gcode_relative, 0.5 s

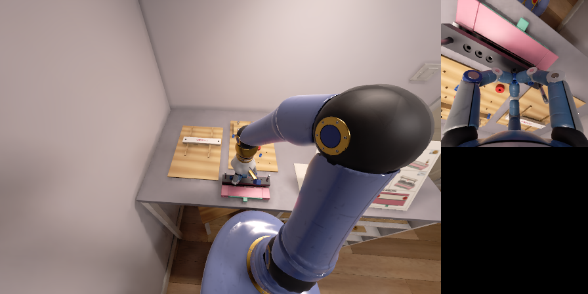R 356 100 78, 0 0 -100, -1 100 0, 7, tips 0 -11 132, 10 6 132, -10 6 132. Base. Head 5 52. Camera 15 157 704, 62 5 -78, 8 -100 0

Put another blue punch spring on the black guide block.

G91 G1 X1.8 Y-0.3 Z-14.3 A0.0 B0.0 C0.0 S0.0
M100 (index) -0.5 -0.8 -1.1
